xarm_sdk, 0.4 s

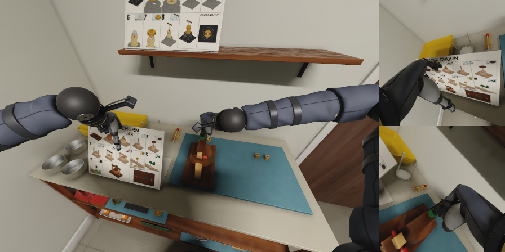R 549 -143 271, 24 4 -97, 96 16 25, 0, tips 21 44 80, 17 48 125, 7 43 74, -10 40 66, -23 39 60. L 519 201 317, 0 -1 -100, -96 -26 0, 96, tips 15 13 123, 24 -106 124, 6 -106 125, -10 -40 66, -21 -39 59. Base. Camera 132 -12 648, 77 -12 -63, -15 -99 0
right.set_servo_cartesian([548.7, -143.4, 270.9, 165.7, 0.2, 99.4])
right.set_gripper_position(0)
right.move_thumb(21.2, 44.3, 80.4)
right.move_index(17.1, 48.3, 124.7)
right.move_middle(6.6, 43.4, 74.2)
right.move_ring(-10.2, 40.0, 66.3)
right.move_little(-22.6, 39.0, 59.7)
left.set_servo_cartesian([518.7, 201.1, 316.7, -180.0, -0.3, -74.6])
left.set_gripper_position(850)
left.move_thumb(14.8, 12.7, 122.8)
left.move_index(23.9, -106.1, 124.0)
left.move_middle(6.5, -106.2, 125.3)
left.move_ring(-9.9, -40.2, 66.0)
left.move_little(-21.4, -38.7, 59.4)
base.move(0.0, 0.0, 0.0)

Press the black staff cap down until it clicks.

right.set_servo_cartesian([549.6, -145.3, 283.6, 166.8, 0.4, 99.2])
right.move_thumb(21.6, 45.0, 80.5)
right.move_index(17.0, 48.6, 124.9)
right.move_middle(6.7, 43.1, 74.3)
right.move_ring(-10.3, 40.0, 66.9)
right.move_little(-21.7, 38.5, 60.3)
left.set_servo_cartesian([520.9, 200.4, 316.1, -180.1, -0.2, -74.7])
left.move_thumb(14.9, 12.6, 122.8)
left.move_index(23.8, -105.4, 123.9)
left.move_middle(6.4, -106.4, 125.3)
left.move_ring(-9.8, -40.4, 66.5)
left.move_little(-21.2, -38.6, 59.3)
